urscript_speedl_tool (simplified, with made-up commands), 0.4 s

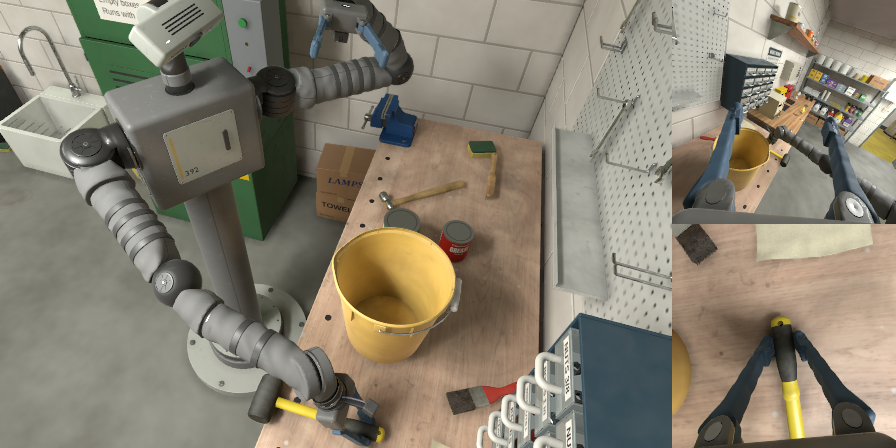R 74 1026 306, 45 88 -13, -28 0 -96, 31. L 33 427 822, 9 7 -99, -98 -18 -10, 124. Camera 1045, 1 75 66, 100 -1 0

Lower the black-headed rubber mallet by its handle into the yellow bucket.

right: speedl(in_tool([0.018, 0.000, -0.066, 0.00, 0.00, 0.00]), a=5)
right: rq_move(195)
left: speedl(in_tool([0.000, 0.000, 0.000, 0.00, 0.00, 0.00]), a=5)
left: rq_move(0)
